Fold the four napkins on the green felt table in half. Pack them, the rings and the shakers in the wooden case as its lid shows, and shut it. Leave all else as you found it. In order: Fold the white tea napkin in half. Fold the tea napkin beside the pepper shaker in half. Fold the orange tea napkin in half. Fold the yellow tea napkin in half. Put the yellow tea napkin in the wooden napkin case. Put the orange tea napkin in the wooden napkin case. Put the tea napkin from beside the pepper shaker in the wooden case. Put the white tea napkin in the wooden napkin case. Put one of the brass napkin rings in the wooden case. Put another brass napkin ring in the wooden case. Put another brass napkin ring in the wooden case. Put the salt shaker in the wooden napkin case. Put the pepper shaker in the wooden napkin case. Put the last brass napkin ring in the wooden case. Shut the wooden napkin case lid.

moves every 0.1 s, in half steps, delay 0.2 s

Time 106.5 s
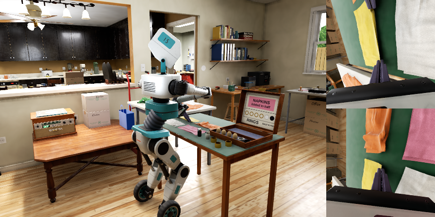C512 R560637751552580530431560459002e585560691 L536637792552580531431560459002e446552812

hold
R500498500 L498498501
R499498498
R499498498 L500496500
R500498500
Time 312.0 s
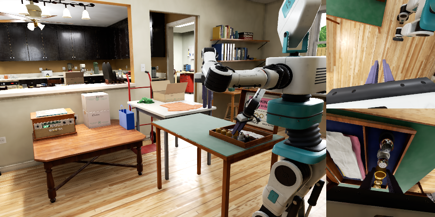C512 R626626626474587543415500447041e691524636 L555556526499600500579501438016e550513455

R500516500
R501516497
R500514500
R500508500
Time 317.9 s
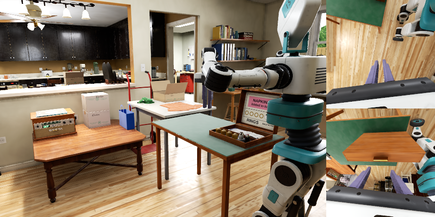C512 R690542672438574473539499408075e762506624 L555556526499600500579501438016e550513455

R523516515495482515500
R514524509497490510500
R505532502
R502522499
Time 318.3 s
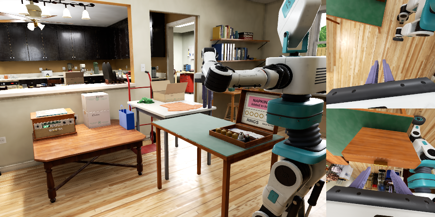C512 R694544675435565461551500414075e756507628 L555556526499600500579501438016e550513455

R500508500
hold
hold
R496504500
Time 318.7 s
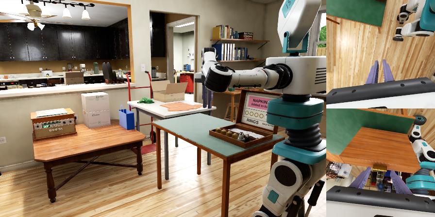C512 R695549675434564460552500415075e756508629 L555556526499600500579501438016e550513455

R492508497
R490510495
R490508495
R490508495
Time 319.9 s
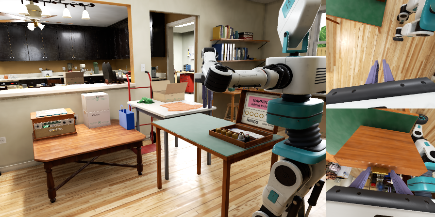C512 R689554672434564460552500414075e757510628 L555556526499600500579501438016e550513455

R498500501
R498500501500500500493
R500500500
hold
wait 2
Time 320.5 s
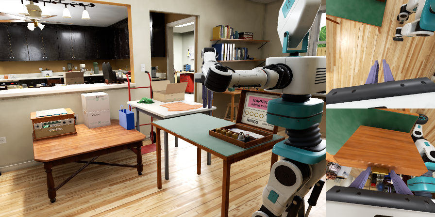C512 R689554673434564460552500414075e757510628 L555556526499600500579501438016e550513455

R500500500500500500493
hold
R500500500500500500493
hold
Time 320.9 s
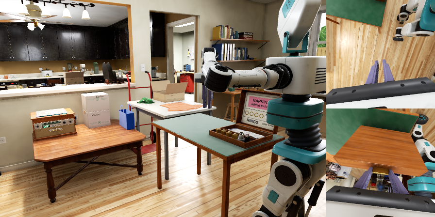C512 R689554673434564460552500414061e757510628 L555556526499600500579501438016e550513455

R500500500500500500493
R500500500500500500504
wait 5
R491498493501500497500
R482496488504500494500
R475494484505500492500
R471494481506500489500
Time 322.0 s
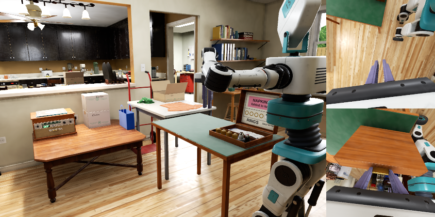C512 R688554672435566461552500414060e758509628 L555556526499600500579501438016e550513455

R466494479506498489500
R463496478506498489500e497484499
R463496476506498489500
R463498476505498490500
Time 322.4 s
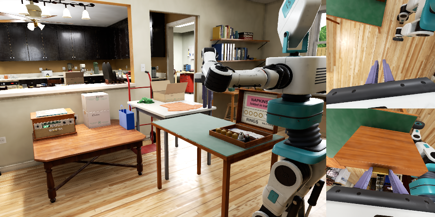C512 R681552668441573465552500414060e759508627 L555556526499600500579501438016e550513455

R460500475503498492500
R457502472502498495500
R455504472502500495500
R457504472502500495500
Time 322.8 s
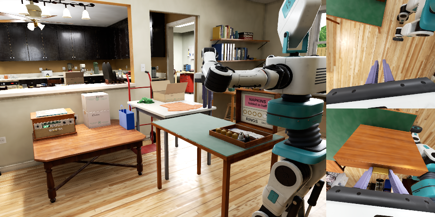C512 R673551663448579469552500414060e757505627 L555556526499600500579501438016e549513455

R458506474502500495500
R457508472502500495500e485486506
R457510472502500495500e481484507
R458512474502500495500e479486508
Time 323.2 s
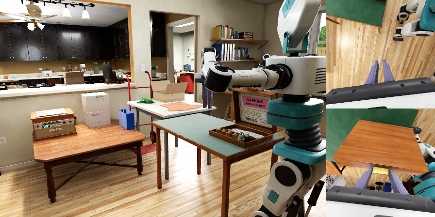C512 R663552657452583471552500415060e754503629 L555556526499600500579501438016e549513455

R459514473502500495500
R459516473502500495500
R459518473502500495500
R463518476502500495500
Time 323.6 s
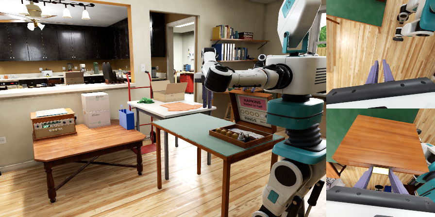C512 R654554651456586474552500415060e749499631 L555556526499600500579501438016e549513455

R477512485
hold
hold
R485510489501500497500
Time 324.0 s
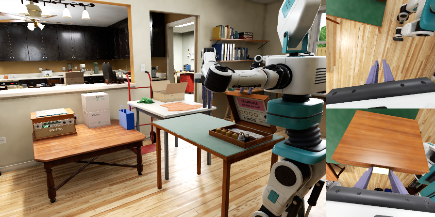C512 R647557647460588476552500415060e743498633 L555556526499600500579501438016e549513455

R466520479502500495500
R460526475504500494500
R463526476502500495500e462488508
R463526478502500495500
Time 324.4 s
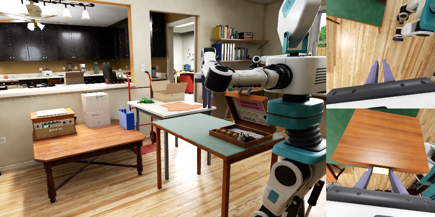C512 R643560644462590477552500415060e740497634 L555556526499600500579501438016e550513455

R463528478504500494500
R463530478504500494500
R465532477502500495500
R468532478502500495500
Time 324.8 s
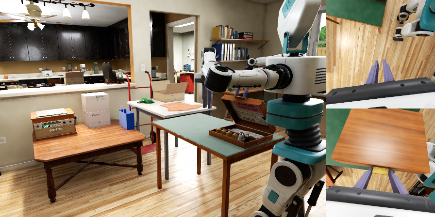C512 R634565639467592480552500415060e731494636 L555556526499600500579501438016e549513455

R469534480502500495500e455498505
R469536480504500494500e454496503
R469536480504500494500e453500501
R471538481502500495500e453506501
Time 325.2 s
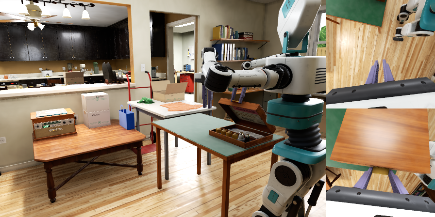C512 R627572635472594483552500415060e721494637 L555556526499600500579501438016e549513455

R472538483502500495500e455508500
R474538482504500494500e454506498
R474540482504500494500e454508497
R475542484502500495500e455510496
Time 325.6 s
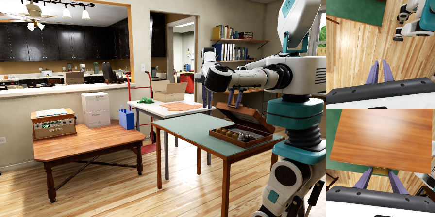C512 R620580631477596486552500415060e709494637 L555556526499600500579501438016e549513455

R477542485502500495500
R477542485504500494500
R477546485503500492500
R480546486507500491500
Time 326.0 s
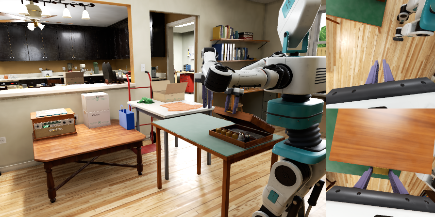C512 R615589627483598489552500415060e698496636 L555556526499600500579501438016e549513455

R482544488508500488500
R483546489508500486500e437516477
R483546489508500486500
R486544491508500486500
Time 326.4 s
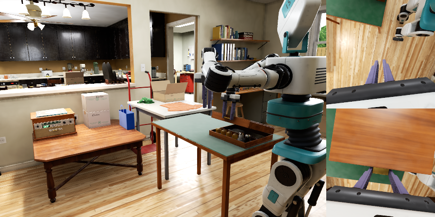C512 R611599625492600495552500415060e686500633 L555556526499600500579501438016e549513455

R488542492508500488500
R491538493506500489500
R492536495507500491500
R492532495505500492500
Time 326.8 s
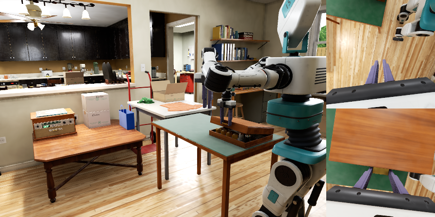C512 R608609623503600502552500415060e673505627 L555556526499600500579501438016e549513455

R494530496505500492500e477540485
R494528496505500492500e479538485
R495526498504500494500
R495522498504500494500
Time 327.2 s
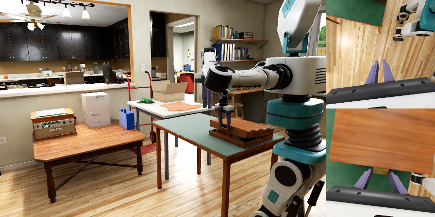C512 R606617622512599507552500415060e664515621 L555556526499600500579501438016e550513455

R497520497502500495500
R497516497503500497500e490526491
R497514497503500497500e495528493
R497514497503500497500
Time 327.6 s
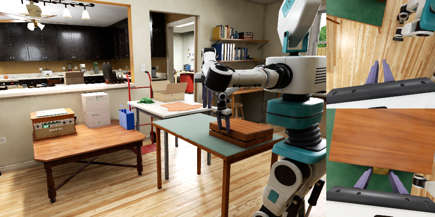C512 R606621622516598510552500415060e661518618 L555556526499600500579501438016e550513455

R497512497
R497510499502500499500e496520495
R497514497501500497500e499522492
Re497514493
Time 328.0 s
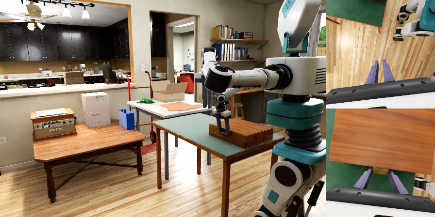C512 R606624622519597512552500415060e659523616 L555556526499600500579501438016e549513455

R497516497500500500500
hold
hold
R497508497
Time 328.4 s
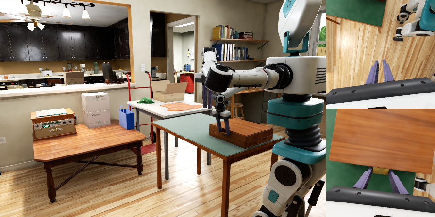C512 R606624622521597513552500415060e659525614 L555556526499600500579501438016e550513455

R497504497
R497502497
hold
hold
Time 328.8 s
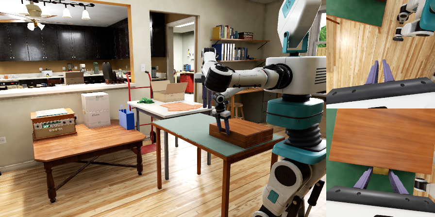C512 R606624622521597513552500415060e659525615 L555556526499600500579501438016e550513455

R497502497499500503525
hold
hold
hold
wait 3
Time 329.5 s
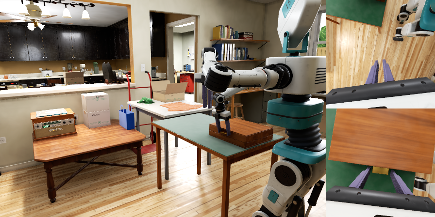C512 R605624621521597513552500415084e659525615 L555556526499600500579501438016e550513455

hold
hold
hold
R495478498500500500540 L500500500500500500540
R492458495500500500540 L500500500500500500540
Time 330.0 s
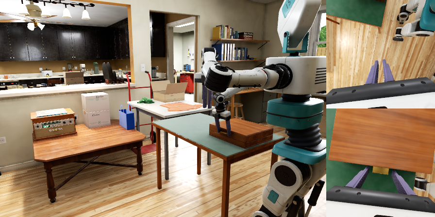C512 R605624621520597512552500415085e659525615 L555556526499600500579501438016e550513455

R489450494500500500540 L500500500500500500540
R493448492500500500540 L500500500500500500540
R508438486497504503540 L500500500500500500540
R523426482495508508520e541436540 L500500500500500500540
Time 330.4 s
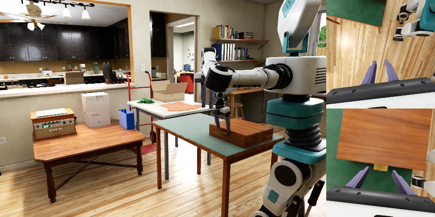C512 R603615620520597513552500415098e659521615 L555556526499600500579501438041e550513455

R529420480494508511500e550428541 L502500499500500500540
R533422479493508509500 L500500500500500500540
R545434483495510508500 L500500500500500500540
R560444488495510508500 L500500500500500500531
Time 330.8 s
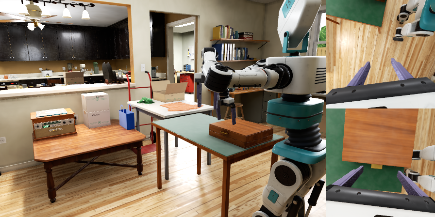C512 R608599616514599509548501412128e667508622 L555556526499600500579501438090e550513455

R567450489495512508500
R566450487494512507500
R566450487494512507500
R565450490494510507500e584466517
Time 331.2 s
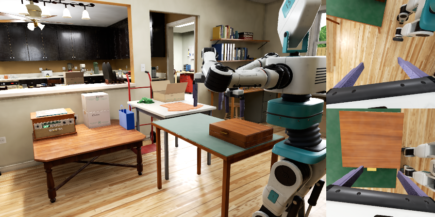C512 R621587613507600505541501409128e682498631 L555556526499600500579501438128e550513455

R567452489497510508500e583466511
R562454489496510506500e579474506
R538472494497508503500
R513492499
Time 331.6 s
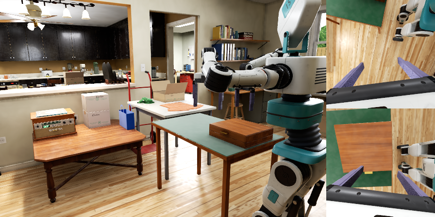C512 R635575611500600501533501406128e701490635 L555556526499600500579501438128e550513455

hold
hold
hold
hold
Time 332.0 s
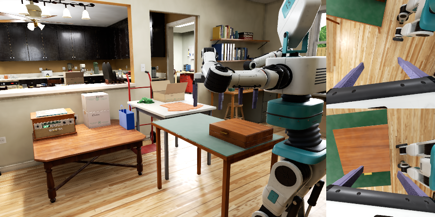C512 R638573610500600500531500405128e708489635 L555556526499600500579501438128e550513455

hold
L502502499
hold
hold
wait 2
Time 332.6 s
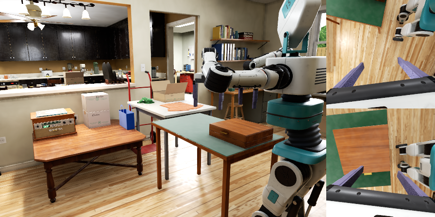C512 R638573610500600500531500405128e707489635 L555556526499600500579501438128e550513455

hold
hold
hold
hold
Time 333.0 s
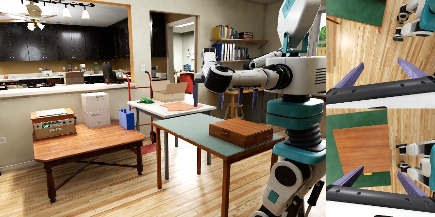C512 R638573610500600500531500405128e707489635 L555556526499600500579501438128e550513455

hold
hold
hold
hold
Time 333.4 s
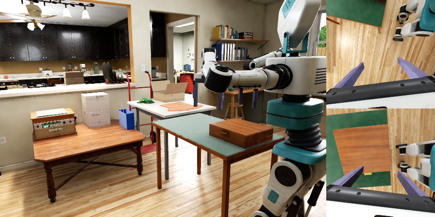C512 R638573610500600500531500405128e707489635 L555556526499600500579501438128e550513455

done
